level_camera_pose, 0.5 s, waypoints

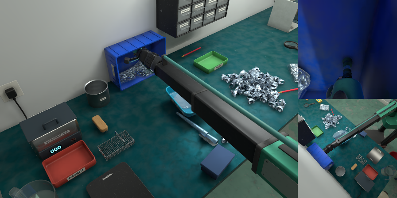R -123 640 1112, -61 3 79, -22 -96 -14, 40. Camera 798, -2 68 73, 100 4 0
R469660528439503579478404486040

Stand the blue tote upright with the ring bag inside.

R468659529
